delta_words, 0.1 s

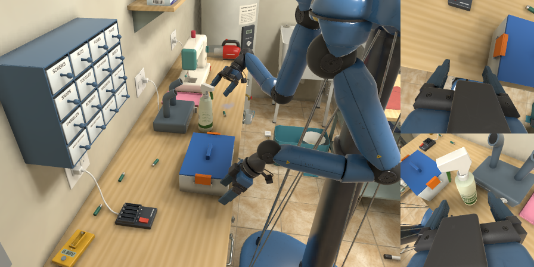R 89 690 1426, -63 60 -50, -62 0 78, 94. L 80 772 800, -58 81 7, 12 0 99, 80. Base. Camera 884, 0 55 83, 100 0 0

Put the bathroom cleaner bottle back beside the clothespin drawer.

done
